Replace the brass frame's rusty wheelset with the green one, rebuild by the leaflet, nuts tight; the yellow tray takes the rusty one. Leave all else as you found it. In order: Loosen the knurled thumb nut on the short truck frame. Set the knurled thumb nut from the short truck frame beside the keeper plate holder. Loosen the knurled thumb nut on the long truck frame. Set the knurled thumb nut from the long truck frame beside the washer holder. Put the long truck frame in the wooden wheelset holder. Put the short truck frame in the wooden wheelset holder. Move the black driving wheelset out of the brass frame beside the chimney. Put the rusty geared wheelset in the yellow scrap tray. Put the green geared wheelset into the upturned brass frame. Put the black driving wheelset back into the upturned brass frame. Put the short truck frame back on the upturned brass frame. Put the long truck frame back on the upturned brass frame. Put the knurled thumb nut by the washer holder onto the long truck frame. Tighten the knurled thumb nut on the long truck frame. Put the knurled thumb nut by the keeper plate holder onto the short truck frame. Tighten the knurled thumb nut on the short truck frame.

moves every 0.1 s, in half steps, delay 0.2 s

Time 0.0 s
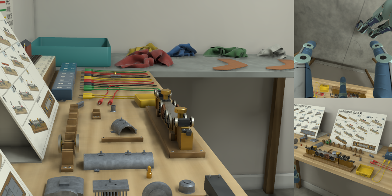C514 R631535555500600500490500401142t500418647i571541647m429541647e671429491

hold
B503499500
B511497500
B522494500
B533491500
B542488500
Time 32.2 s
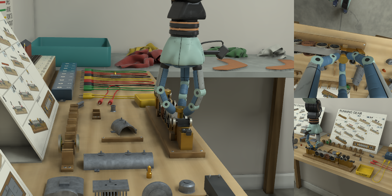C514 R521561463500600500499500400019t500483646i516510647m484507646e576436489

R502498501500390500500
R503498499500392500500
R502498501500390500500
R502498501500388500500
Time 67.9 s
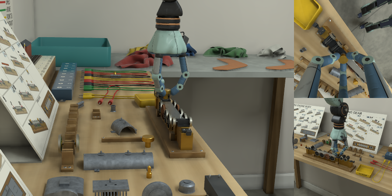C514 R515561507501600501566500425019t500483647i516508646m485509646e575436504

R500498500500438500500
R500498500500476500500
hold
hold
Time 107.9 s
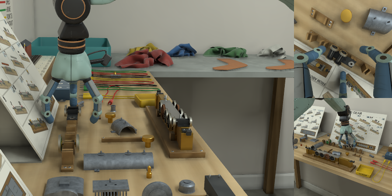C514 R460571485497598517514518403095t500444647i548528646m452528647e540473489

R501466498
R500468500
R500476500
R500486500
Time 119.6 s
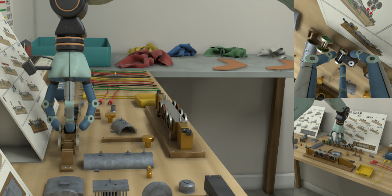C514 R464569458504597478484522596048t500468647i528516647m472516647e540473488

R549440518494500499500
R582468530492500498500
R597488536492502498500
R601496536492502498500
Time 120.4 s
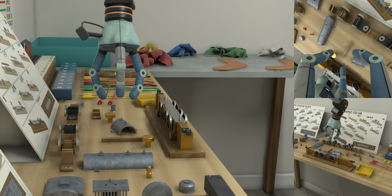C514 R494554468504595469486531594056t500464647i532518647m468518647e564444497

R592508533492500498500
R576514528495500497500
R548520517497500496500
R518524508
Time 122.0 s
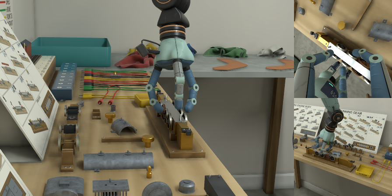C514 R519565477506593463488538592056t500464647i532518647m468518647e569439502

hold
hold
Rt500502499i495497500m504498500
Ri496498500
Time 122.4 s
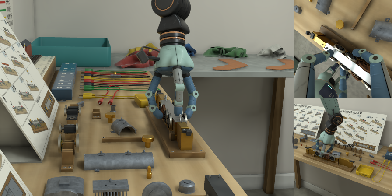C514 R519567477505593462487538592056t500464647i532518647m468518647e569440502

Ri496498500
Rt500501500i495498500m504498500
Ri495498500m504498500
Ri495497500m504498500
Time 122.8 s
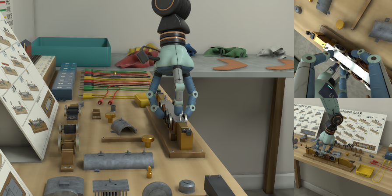C514 R519567477505593462487538592049t500466646i528516647m472516647e569440502

Ri495497499m504498500
Ri494497499m505498500
Ri493496498
Rm506498499
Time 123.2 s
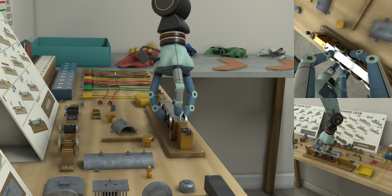C514 R519567477505593462487538592045t500466646i525514648m474515647e569440502

Ri492497498m508498498
hold
hold
R501498498507500499500
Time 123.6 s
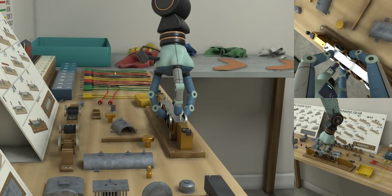C514 R519567477505593462487538592044t500466646i524513648m474514648e569440502

R500494496515500502500
R500492496517500503500
R502490497515500502500
R501488498512500502500
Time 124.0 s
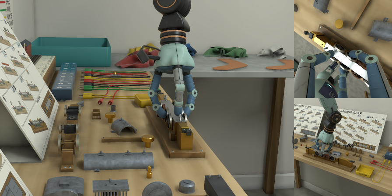C514 R519566477504595470487530595044t500466646i524513648m474514648e571438500

R498488499510500503500
R500486500
R500482500
R500476500
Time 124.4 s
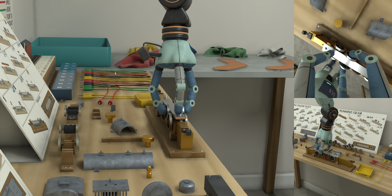C514 R519564477503597477487523596044t500466646i525513648m474514648e573437498

R500474500501500498500
R500472500
R500476500
R502484501
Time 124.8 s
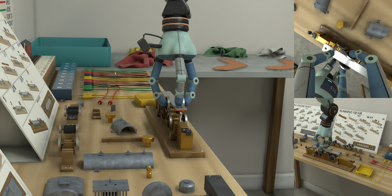C514 R519558477503597477487523596044t500466646i525513648m474514648e577435499

hold
R500498500
hold
R499500502
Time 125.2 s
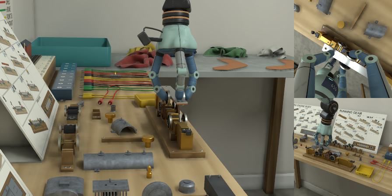C514 R519557477504597477487523596044t500466646i525513648m474514648e578434499

R491500511
R481498522
R469498540
R456500554
R444500567500502500500
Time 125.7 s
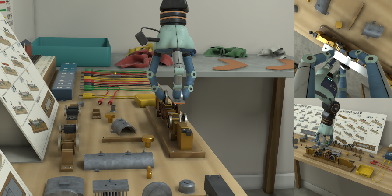C514 R516556480504597477487523596044t500466646i524513648m474514648e576435500

R437498577498502499500
R433498584
R433500584499500502500
R435504580499502502500
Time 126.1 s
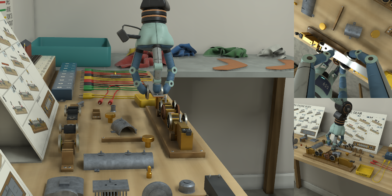C514 R504556496504597476488524596044t500466646i524513648m474514648e567441506

R441512573500502500500
R466532545500500500500
R487552520497500501500
R496552507487500499500
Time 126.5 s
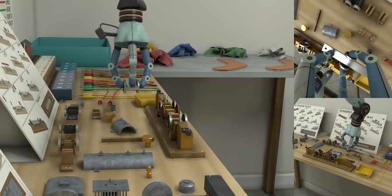C514 R491559512504597475489526596044t500466646i525513648m474514648e557450513

R499542506479500497500
R499532506480500498500
R501524503485500498500
R500516500491500500500
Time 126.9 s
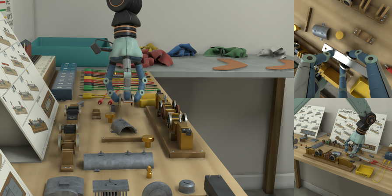C514 R490569514506593464489537592044t500466646i525513648m474514648e551458519

R500512500
hold
hold
hold
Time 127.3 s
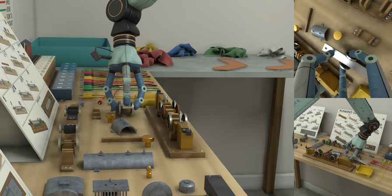C514 R490573514506591459489542590044t500466646i524513648m474514648e550460520

Ri504502500m496502500
Ri503502499
Rm497502499
R500502500i504502499m496502499
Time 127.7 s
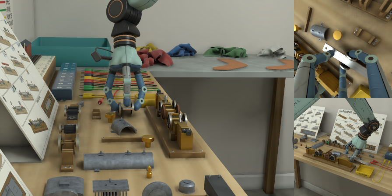C514 R490573514506591459489542590047t500466646i526514648m472515648e550460520

Ri504503500m497502499
Ri504503500m497503500
Ri504503500m498502500
hold
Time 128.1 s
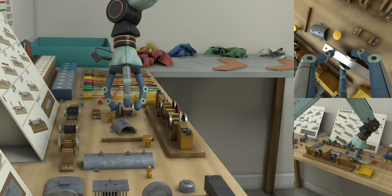C514 R490573514506591459489542590053t500466646i530516647m469518647e550460520

hold
Ri500501500
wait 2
R500486500
R500470500
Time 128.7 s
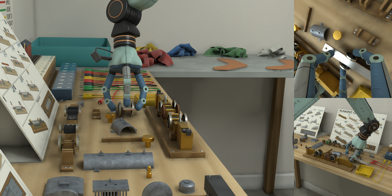C514 R490573514506591459489542590056t500466646i533519647m468519647e550460520

R501452498
R505440496
R520434481
R539440462498500499500
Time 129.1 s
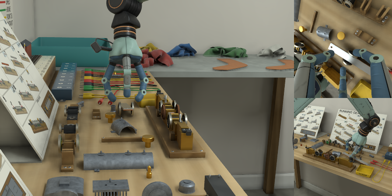C514 R490563513506591459489541590056t500466646i532519647m467519647e554455519

R555464446
R566486436498498499500
R569498433
R569502433497498501500
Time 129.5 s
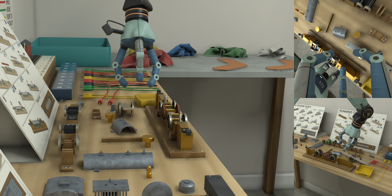C514 R501555503506591458489542590056t500466646i532519647m467519647e564444513

R567504437
R558506445
R537516466
R516526484
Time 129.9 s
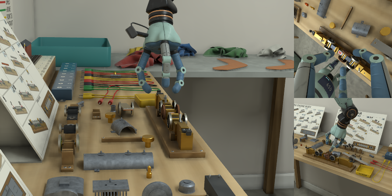C514 R516556489506590458488543590056t500466646i532519647m467519647e573437507

R505518496
R500506500
hold
hold
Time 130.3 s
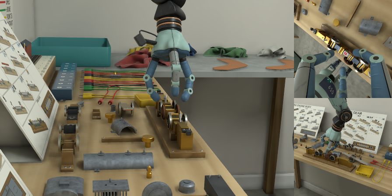C514 R518559487506590457488543589056t500466646i532519647m467519647e572438507

R500508500
R500518500
R500524500
R500524500
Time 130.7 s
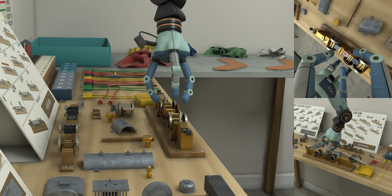C514 R518561487506590457488543589056t500466646i532519647m467519647e570439507

R502522501
R500518500
R500510500
hold
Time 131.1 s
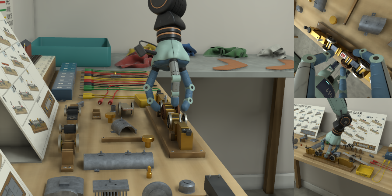C514 R518566487506590457488543589056t500466646i532519647m467519647e567441507

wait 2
Ri496498500m504498500
hold
Rm504498500
Ri496498500m504497500
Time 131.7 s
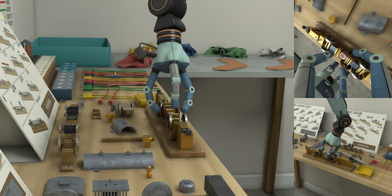C514 R518566487506590457488543589054t500466646i531518647m469518647e567441507

Ri496498500m504497500
Ri496498500m504497500
Ri496497500m505498500
Ri496497500m505498499
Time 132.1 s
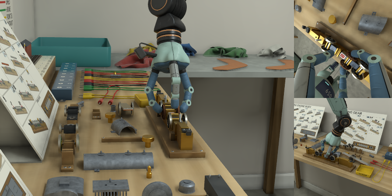C514 R518566487506590457488543589047t500466646i527516647m473515647e567441507

Rm506498499
Ri495498499m507498498
Ri493498498m508498498
Ri492499498m508498498
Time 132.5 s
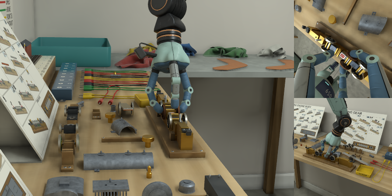C514 R518566487506590457488543589045t500466646i526514648m475514647e567441507

R500498500i491499497m509499497
R500490500498500499500
R500482500
R500472500
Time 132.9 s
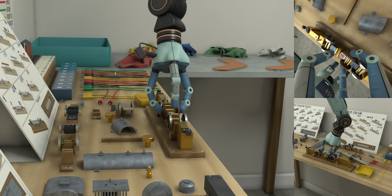C514 R518566487506590457488543589044t500466646i526514648m476514647e568441507

R499464502
R497456510
R495454525
R488470558
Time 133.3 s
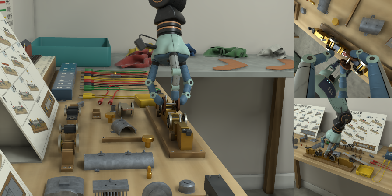C514 R518559487506590457488544589044t500466646i526514647m476514647e572437507

R482488591
R480500606
R480502610
R479502607
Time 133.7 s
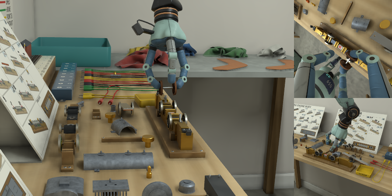C514 R515554502506590456488544589044t500466646i526514647m476514647e572439513

R481500608
R480500606502500501500
R480504606
R482518598
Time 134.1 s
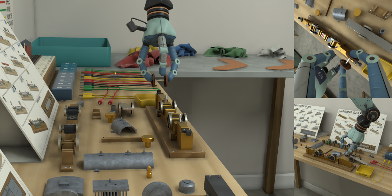C514 R511554526506590456488544589044t500466646i526514647m476514647e567444524

R485532581
R492540548
R496538519
R499524502
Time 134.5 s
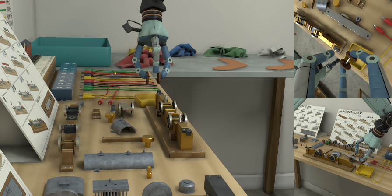C514 R507559545506590456488544589044t500466646i526514647m476514647e562453533

hold
hold
R500500500
R500502500
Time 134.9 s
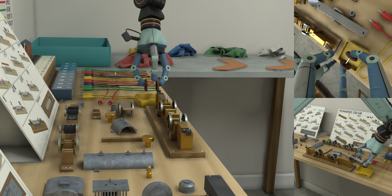C514 R507563546506590457488544589044t500466646i526514647m476514647e561454534

R498512499
R498522499501500503500
R496530500
R496532500499500502500
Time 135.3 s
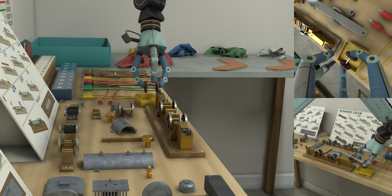C514 R507565546505590457488543589044t500466646i526514647m476514647e560455535

R497526501499500502500
R500516500
R500506500
R500502500
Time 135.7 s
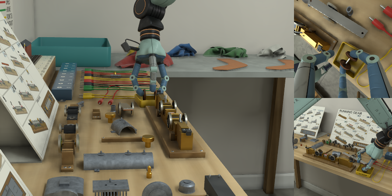C514 R506571546504590457487544589044t500466646i526514647m476514647e558458536

hold
hold
Ri504503500m496502500
Rm497502499
Ri504502499
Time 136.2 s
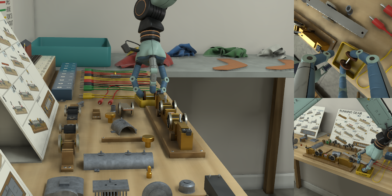C514 R506571546504590457487544589044t500466646i526514647m476513647e558458536

Ri504502499m496502499
Rm495503500
Ri501501500
hold
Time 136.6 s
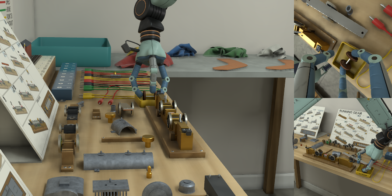C514 R506571546504590457487544589051t500466646i530517646m472516646e558458536

hold
hold
R500484500t500497500i500501500
R500466500
R498444495
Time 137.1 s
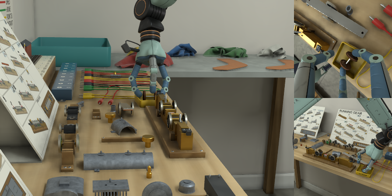C514 R506571546504590457487544589054t500466646i531518647m469518646e558458536

R494434485
R484446455
R472468423
R466486405
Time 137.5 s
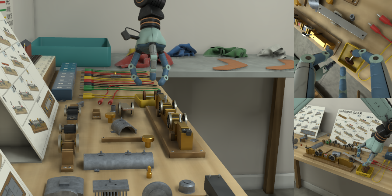C514 R505559544504590457487543589056t500463646i531518647m469518646e562451531

R464496400
R464500400
R462500399498500499500
R462500399
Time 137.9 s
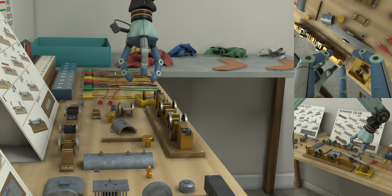C514 R498556523504590457487543589056t500463646i531518647m469518646e560450521

R463500397500500500500
R464500400
R464500400
R464500400
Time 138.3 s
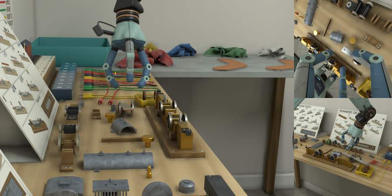C514 R489556501505590457487543589056t500463646i531518647m469518646e556451512

R462498399498500499500
R463500402
R464502400
R464500400
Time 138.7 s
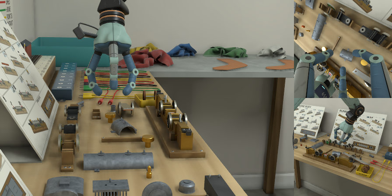C514 R481556479506590457487543589056t500463646i531518647m469518646e551455502

R464500400
R466500401
R463502402
R468514414
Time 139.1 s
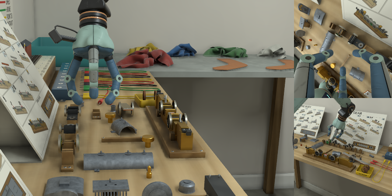C514 R473556456506590457488543589056t500463646i531518647m469518646e546462492

R474526431
R486530460
R494528485
R498516499500500500500
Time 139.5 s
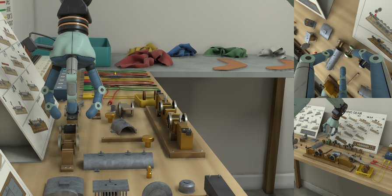C514 R467560439506590457487543589056t500463646i531518647m469518646e541472485

R500506500
hold
hold
R499508502
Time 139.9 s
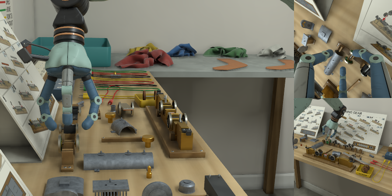C514 R467563438506590457488543589056t500463646i531518647m469518646e541473484

R497518501
R497524501500502500500
R500524500
R500524500
